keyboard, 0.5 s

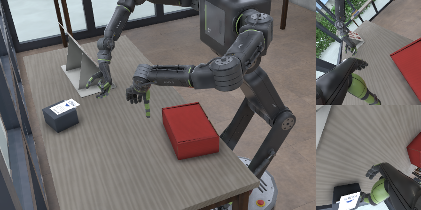R -356 868 1511, -71 51 -49, 66 72 -21, 48, tips 15 15 124, 23 78 125, 6 78 125, -10 40 66, -22 39 60. L -111 804 1250, -1 100 0, 35 0 -94, 96, tips 15 12 123, 21 -106 124, 4 -106 125, -12 -107 122, -28 -104 102. Base. Camera 975, -4 54 84, 100 7 0

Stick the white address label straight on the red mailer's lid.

R> a29 f1 w1 i17 q18 j23
